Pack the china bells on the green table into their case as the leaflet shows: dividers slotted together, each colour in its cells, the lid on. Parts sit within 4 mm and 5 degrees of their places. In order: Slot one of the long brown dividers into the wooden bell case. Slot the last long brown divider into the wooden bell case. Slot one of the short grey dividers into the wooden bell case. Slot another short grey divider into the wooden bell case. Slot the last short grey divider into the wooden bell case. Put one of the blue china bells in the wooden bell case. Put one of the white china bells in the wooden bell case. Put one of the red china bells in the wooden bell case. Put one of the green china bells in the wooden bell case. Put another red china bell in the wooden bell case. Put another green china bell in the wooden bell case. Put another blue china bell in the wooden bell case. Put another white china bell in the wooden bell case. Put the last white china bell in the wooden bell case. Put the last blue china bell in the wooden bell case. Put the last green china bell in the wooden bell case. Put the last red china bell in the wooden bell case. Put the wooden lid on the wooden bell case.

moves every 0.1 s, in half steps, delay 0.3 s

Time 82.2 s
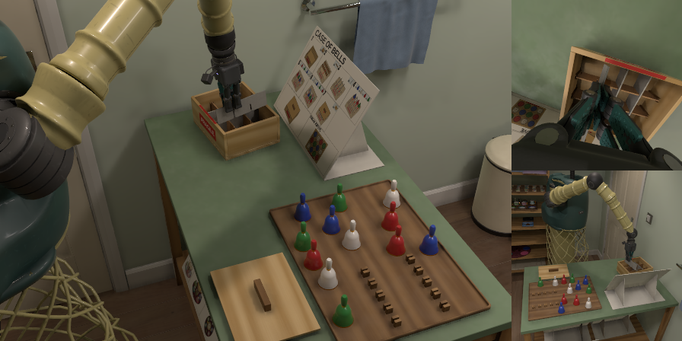C538 R470744636508600504453500588002e463596555

R504534501494500511500
R502538502497500507500
R500540502
R500542502500500500500
R502544500
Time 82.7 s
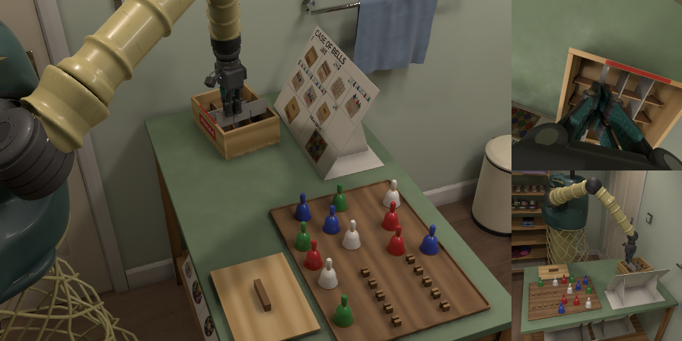C538 R471749637501600500453500588002e470603554

R500544500
R500542500
R500532500e504526507
R500520500
hold
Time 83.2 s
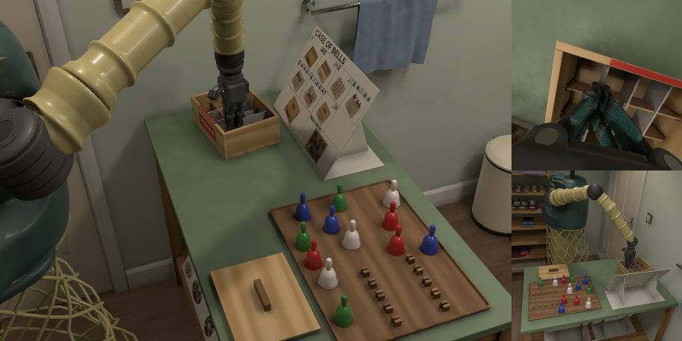C538 R471761637500600500453500588002e470614558

R500506498
hold
hold
R500506498500500500518
hold
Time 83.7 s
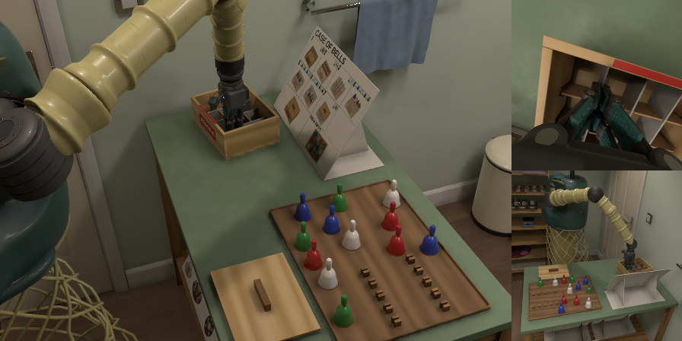C538 R471764637500600500453500588002e471616558

hold
hold
hold
R500498500
hold
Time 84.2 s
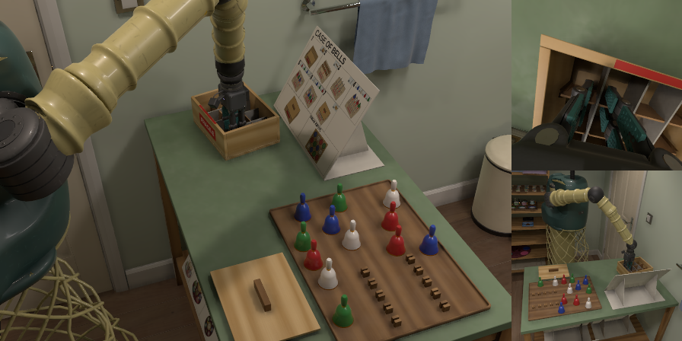C538 R471765637500600500453500588024e471616559

hold
hold
R500478500
R500454500
R500426500
R500410498e500438471
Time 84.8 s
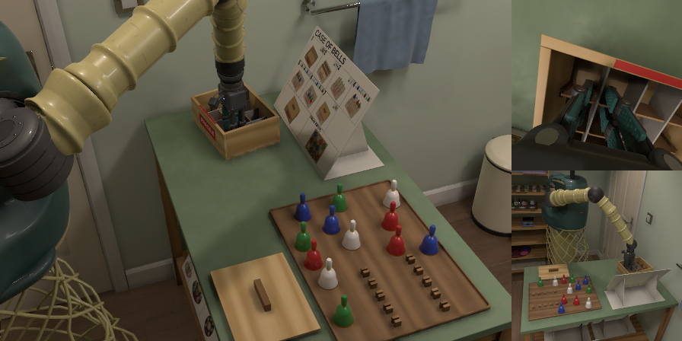C538 R471765637500600500453500588024e471615558

R504414491e505440464
R511434475500500500503e512450461
R530458447
R542474420498500500504
R550490406
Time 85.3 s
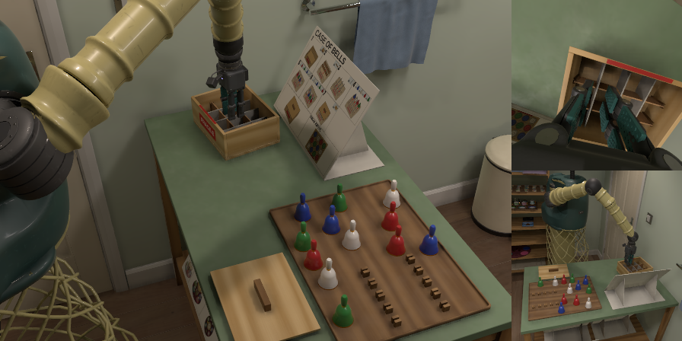C538 R472745635500600500453500588024e471600550

R551496403e539472435
R551502403e539476435
R550502406500500500504e535478435
R549502404e534480436
R549502404e533482434
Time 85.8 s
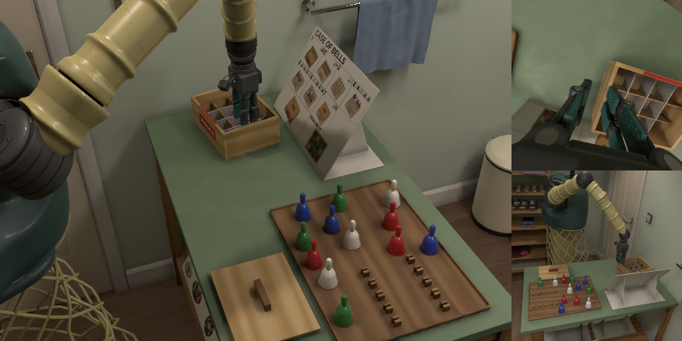C538 R482740615500600500453500588028e478591537

R551504403e531484434
R551504403498500500504e529486435
R549502404e528488431
R549502402e528490429
R551502403e526492429
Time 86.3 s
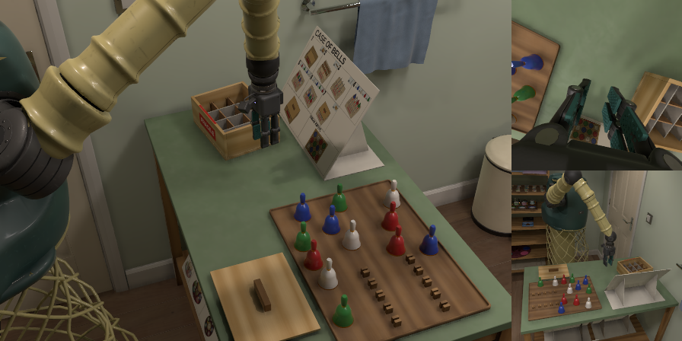C538 R497741587500600501453499588035e489585515

R550502406498500498503e526494427
R545502415e521496432
R536502429
R525500452
R513500473
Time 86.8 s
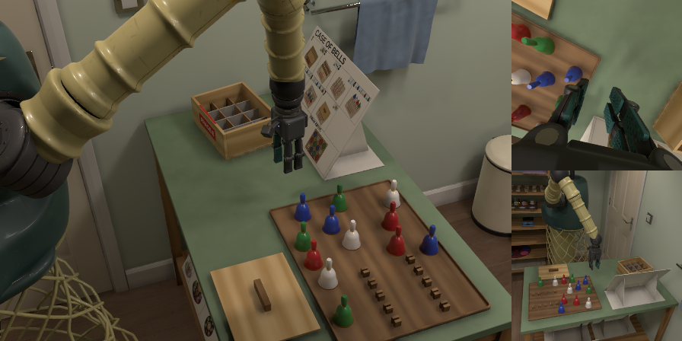C538 R509742563500600500453500588040e495583499

R504500491
hold
R500498500500500500500
hold
hold
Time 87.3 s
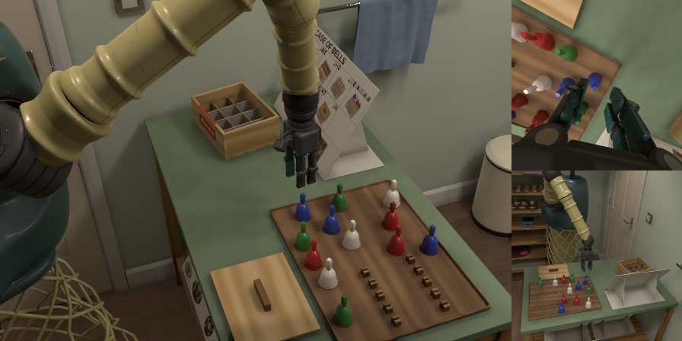C538 R515742551500600500453500588039e498583490

hold
R498500502
hold
hold
hold
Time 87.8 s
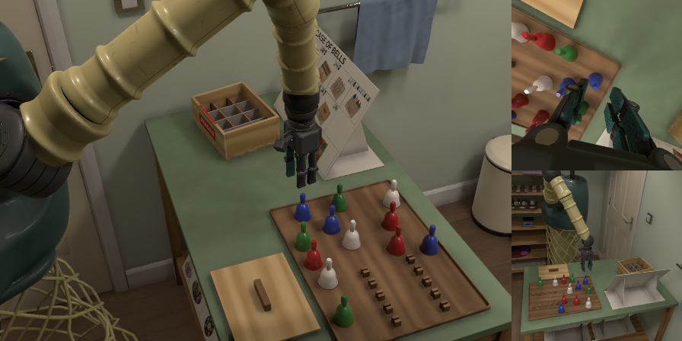C538 R516742551500600500453500588039e498583489

R502514500
R506532499
R506556499
R504570501e520546535
R502566500
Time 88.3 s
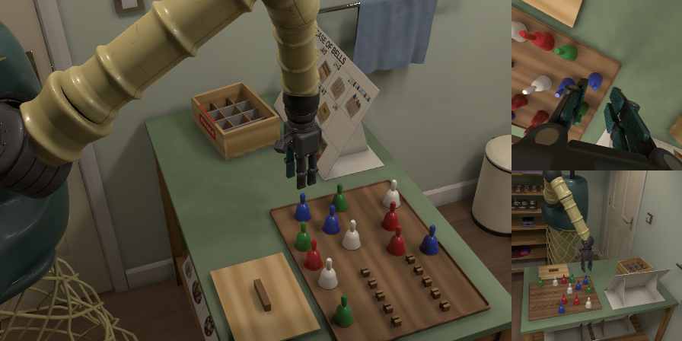C538 R516744551500600500453500588039e498584490

R500548500
R500528500
R498514500
R498504500
hold
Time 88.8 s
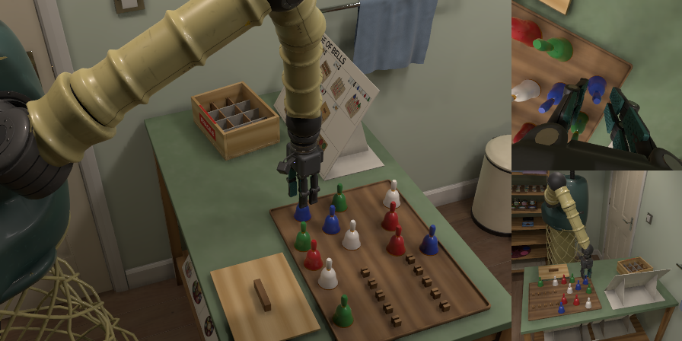C538 R517759551500600500453500588039e502594498

hold
R498500500500500500469
hold
hold
hold
R500500500500500500497
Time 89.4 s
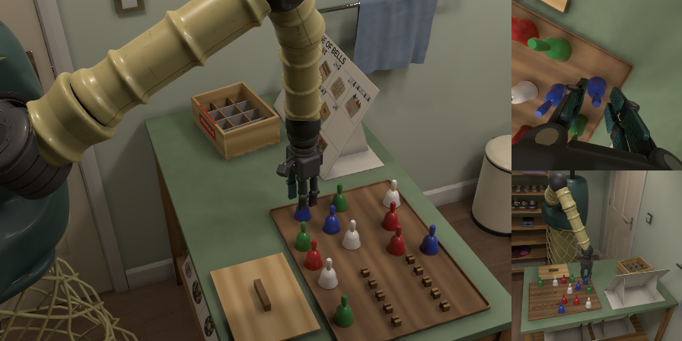C538 R517761551500600500453500588036e502595500

hold
hold
hold
R498478500
R498454500
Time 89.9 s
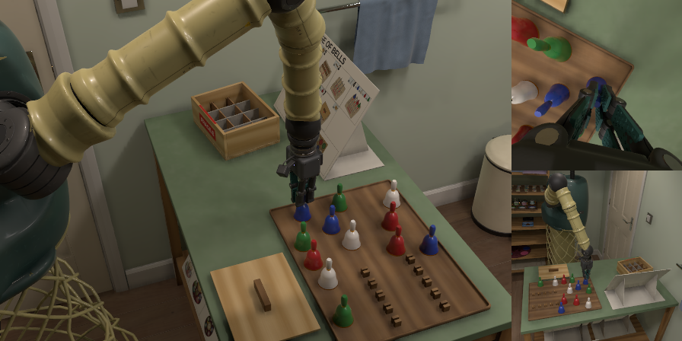C538 R517761551500600500453500588009e502596500

R498424502e487452456
R497404507e483444446
R492402528e476446462
R480414553e473456489
R472438580e474474524
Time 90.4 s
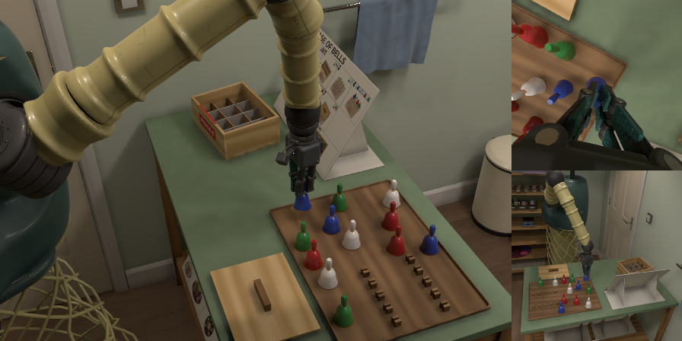C538 R517749552500600500453500588008e500589495

R467460595e478490550
R464482600e481506565
R466492603e482512571
R464498603e483518573
R463498604e481520574
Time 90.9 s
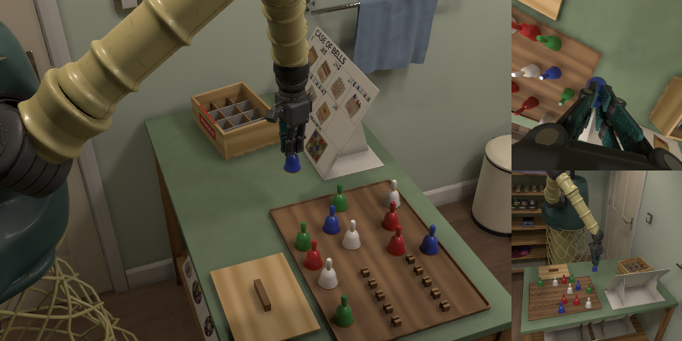C538 R510732570500600500453500588008e494580496

R463498604e478522572
R462500602e478524570
R464500602
R464500602
R463498604
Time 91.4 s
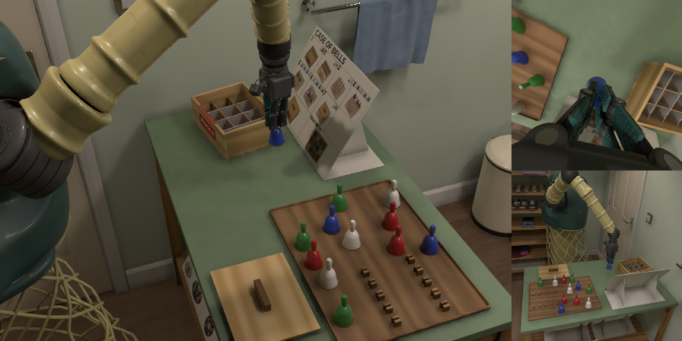C538 R501731598500600499453501588008e488584516

R463500604e475536565
R464500603
R466500601
R464500602
R463498604e468546562
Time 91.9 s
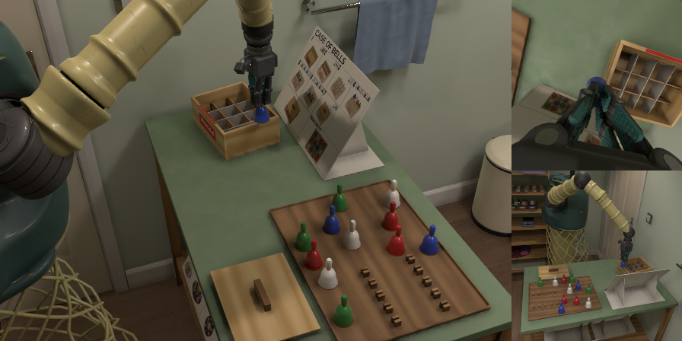C538 R491731626500600499453501588008e481593535

R462500602
R464502602
R466506601
R466508599
R469512586e462568551
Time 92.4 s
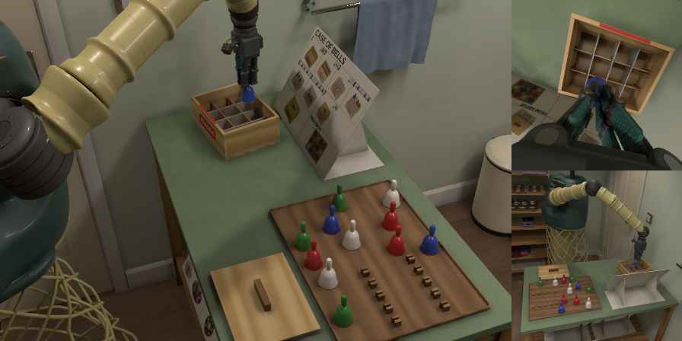C538 R481731654500600499453501588008e471605553

R476512568
R486510542
R494504520
R500500508502500500500
R500500502
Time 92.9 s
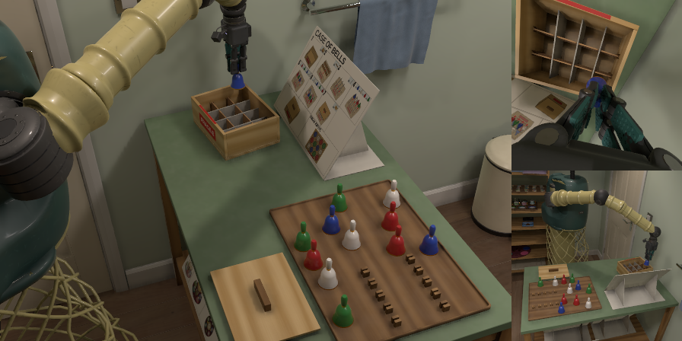C538 R473734677500600499453501588008e460623569

hold
hold
hold
hold
hold
R502516500
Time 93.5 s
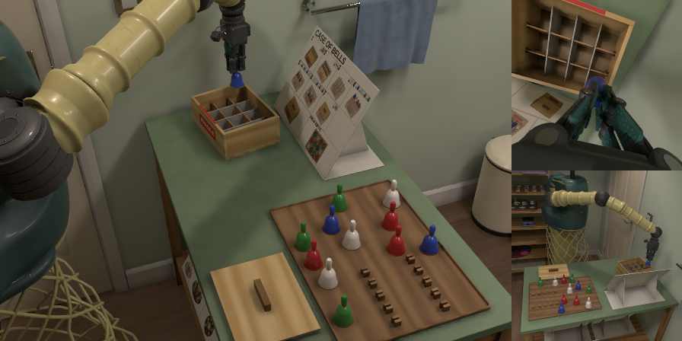C538 R473734678500600500453500588008e458625571

R502534502
R500554502
R502560502
R500564498
R498562498
R498558500
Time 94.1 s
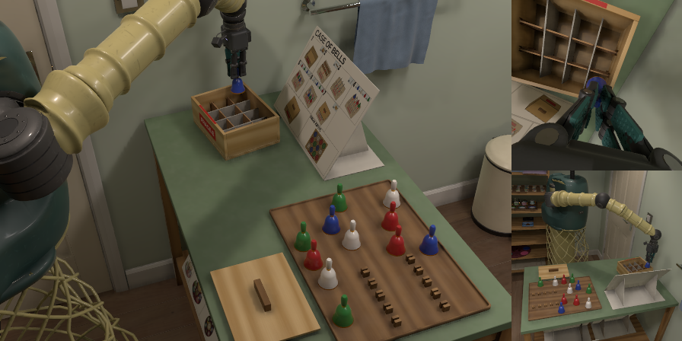C538 R473743679500600500453500588008e458633572

R500550500e501542506
R500534500
R500518500
R500504500
hold
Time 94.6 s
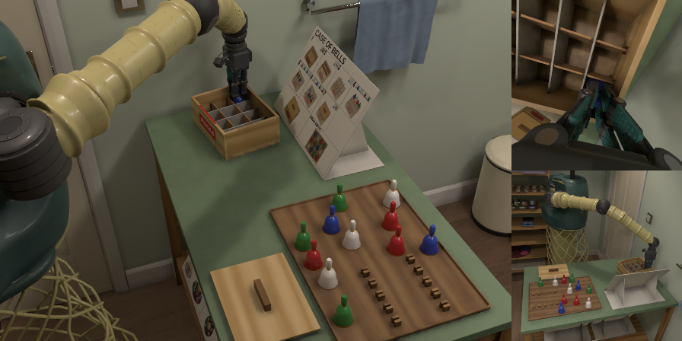C538 R473757679500600499453500588008e457642574

R500502500
hold
R500502500500500500512
hold
hold
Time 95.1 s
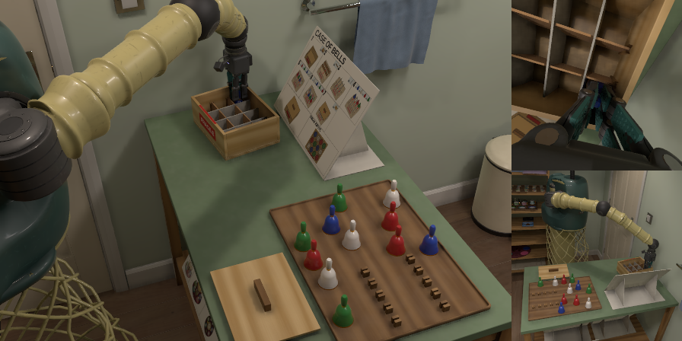C538 R473759679500600500453500588008e457644574

hold
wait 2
R500478500
R500454500
R500430500
R503422493
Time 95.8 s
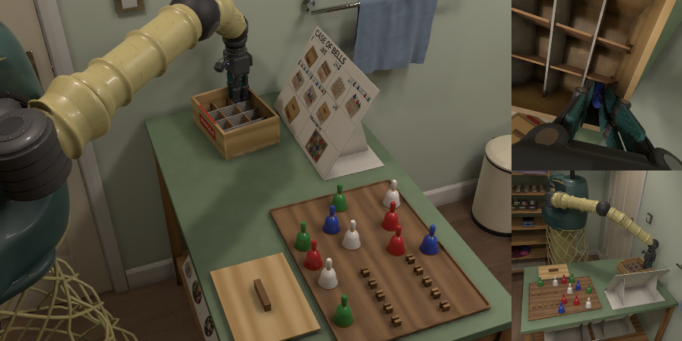C538 R473760678500600500453500588020e457644574

R523432473
R545454450500500500503e546440458
R563474430
R573486419500500502504
R574496415
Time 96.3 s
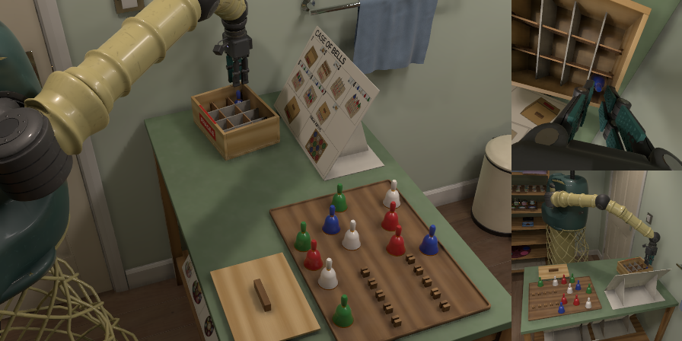C538 R475743676501600500453500588020e459630571

R573500417498500500505e558472443
R573502417
R574502415498500500503
R574502415
R575500417e550484436
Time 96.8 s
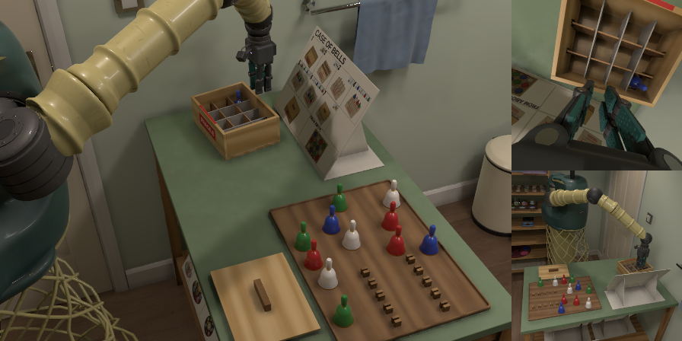C538 R494740655500600501453500588025e475617556

R575500417e550488434
R574502415500500500503e546488435
R574502415e542488436
R574500415e540492438
R573500417e538496439
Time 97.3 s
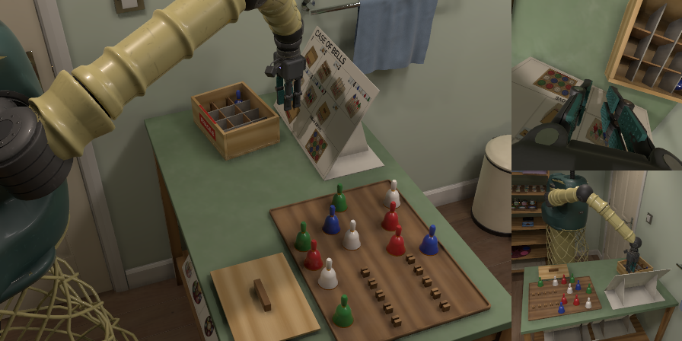C538 R514740633500600500453500588027e488612539

R574502415498500500503e538500437
R575502417e535500435
R575500417e534502436
R575500417e530502437
R574502415500500500503e529504433
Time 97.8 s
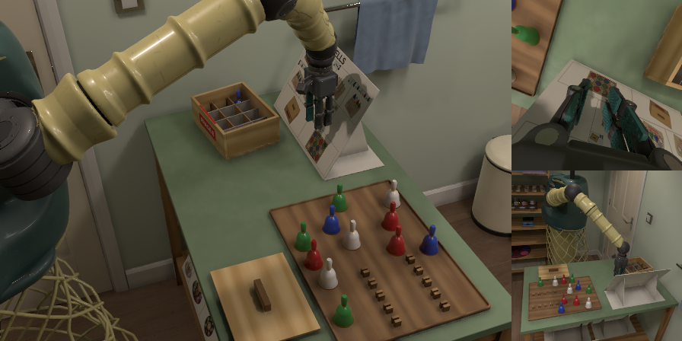C538 R534741610500600500453500588034e499610521

R574502415e527506435
R574502415e526510437
R573504417e523512442
R573502417498500498503e521514443
R568500422e520516447
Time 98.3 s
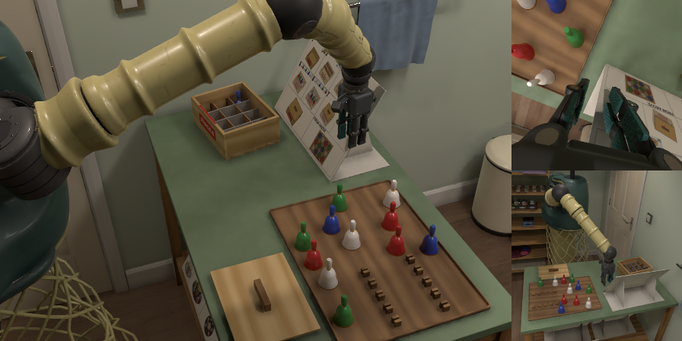C538 R556741585500600501452499588037e509611500

R557500433
R541498453
R525500472
R510498490
hold
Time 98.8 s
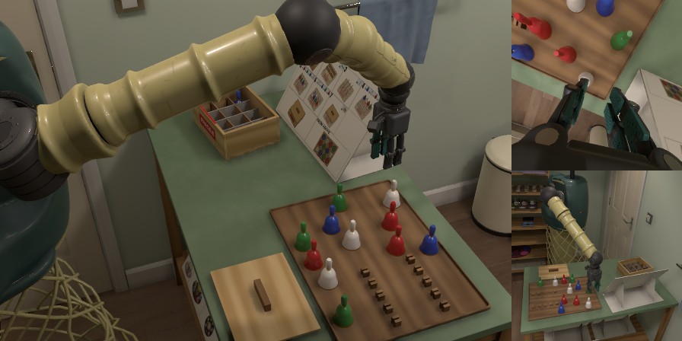C538 R574742564500600500452500588040e514615486

hold
hold
hold
hold
hold
R498498502
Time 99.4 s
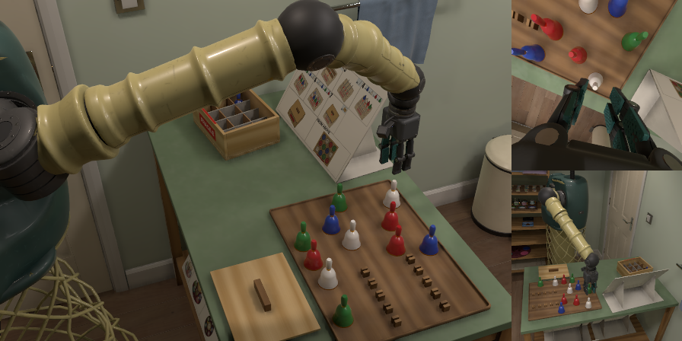C538 R576742562500600500452500588040e514615486

hold
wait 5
R500514500
R504532497
R504556497
R504570499e509546512
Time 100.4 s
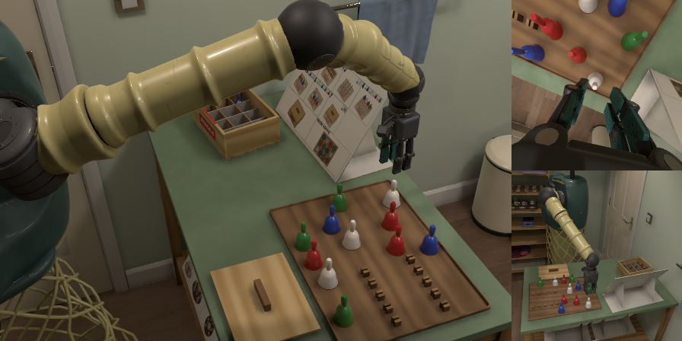C538 R576742562500600500452500588040e514615486

R502564500e510546510
R500546500
R498526500
R498514500
R498504502
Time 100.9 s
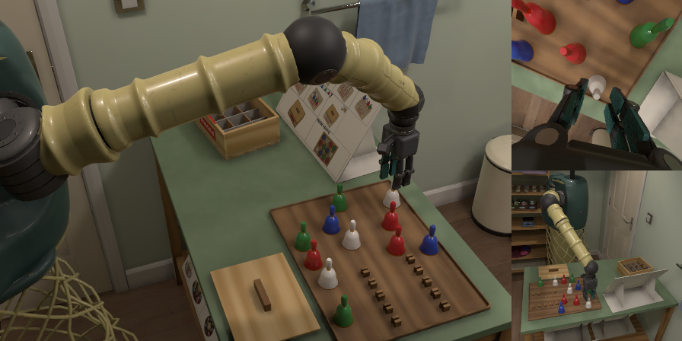C538 R577756562500600499452500588040e516625489

hold
R498498500500500500468
hold
hold
hold
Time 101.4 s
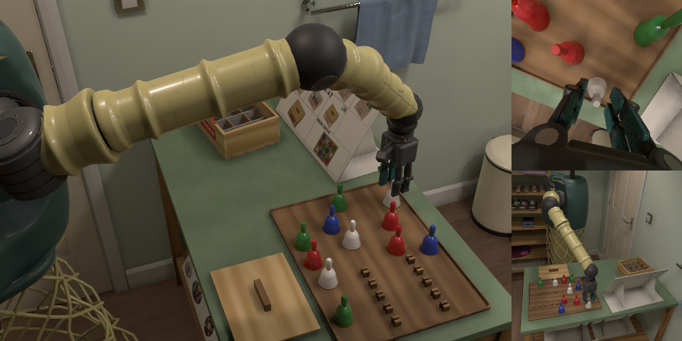C538 R577760562500600500452500588040e517628490

hold
hold
R500478500
R498454500
R496424503
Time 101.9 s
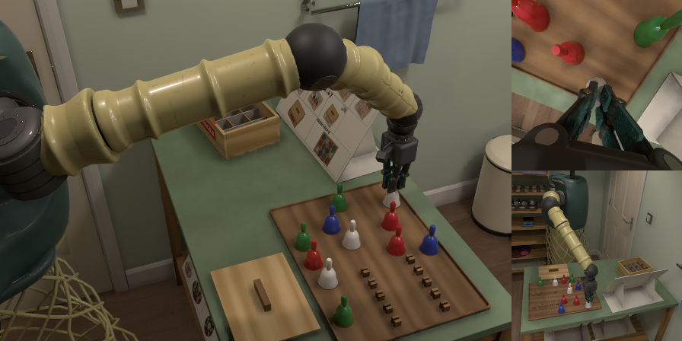C538 R577760562500600500452500588009e517628490

R491404506e487440478
R473400516e484434481
R451414529
R429438543
R415460555
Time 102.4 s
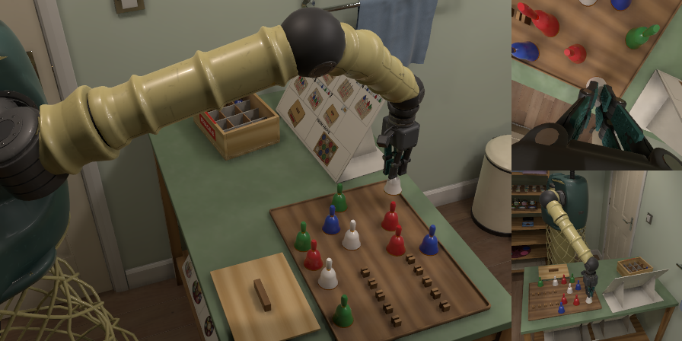C538 R577746562500600500452500588009e515618487

R408480558e474460534
R406492559e477470537
R406498557e476474542
R406500559
R409500562
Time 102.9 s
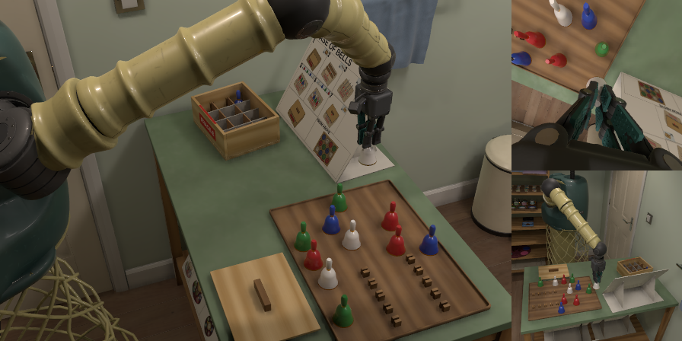C538 R555731575500600500453500588009e507601493

R409496564e470480553
R412498568e471486555
R417500571e470492560
R422500578e466496564
R425498581e465500567
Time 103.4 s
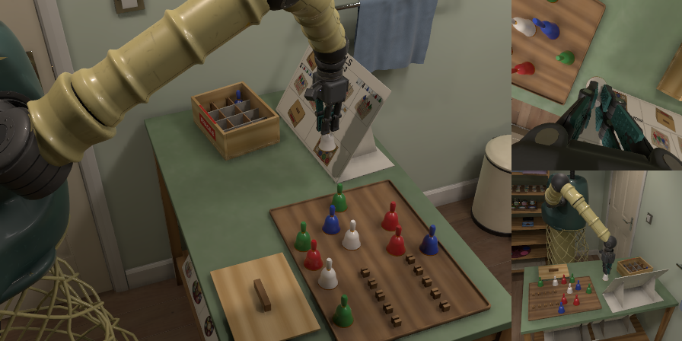C538 R533731590500600499453501588009e500595505

R428498585e465506567
R432498586e465512567
R437500591e465518567
R442500594e465522567
R447500597e465528567
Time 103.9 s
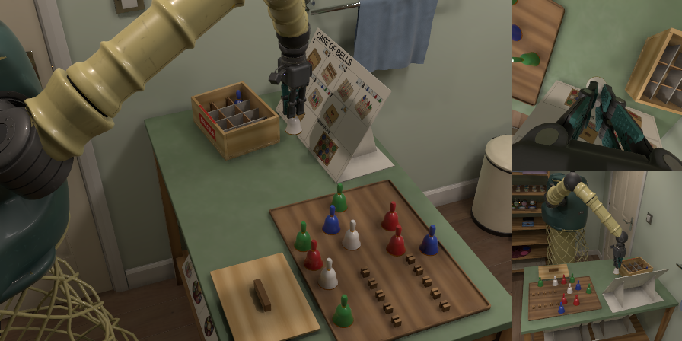C538 R510731613500600499453501588009e489595526

R451500598e463534567
R455500599e463540567
R455500599
R451504596502500500500
R446508591
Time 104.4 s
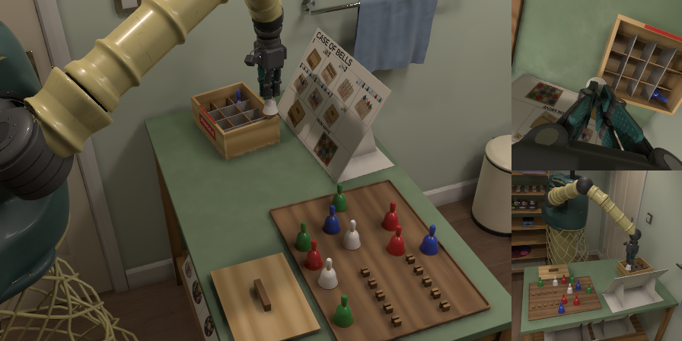C538 R497731636500600499453501588009e481602542

R451510576e462542551
R457512558
R472510534
R485504517
R495500505
